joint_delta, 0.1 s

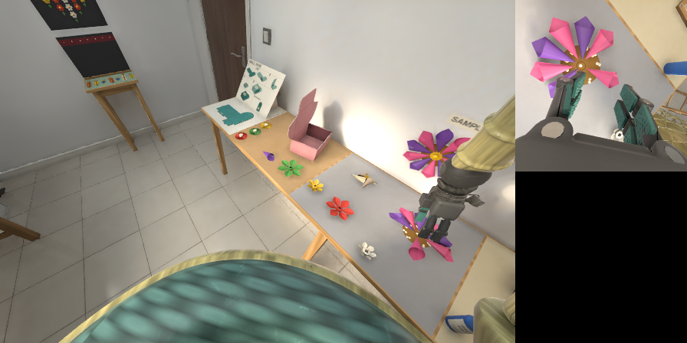R joints 144 4 -25 126 -9 -25 88, 506 -476 893, -18 -20 -96, -96 24 13, 61. Torso joints 603. Base. Camera 126 19 1450, 65 16 -75, 25 -97 0

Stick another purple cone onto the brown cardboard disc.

R523500573513451487459500 B500500500
